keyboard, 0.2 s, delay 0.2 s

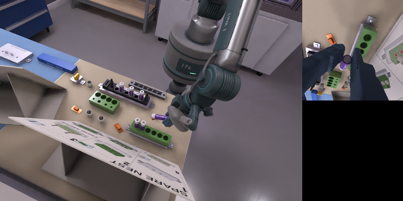R 133 498 292, -26 96 10, -35 0 -94, 17. Base. Camera 605, 11 79 61, 99 -14 0

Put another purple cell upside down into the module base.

> a14 r13 w19 k3 l7 x6
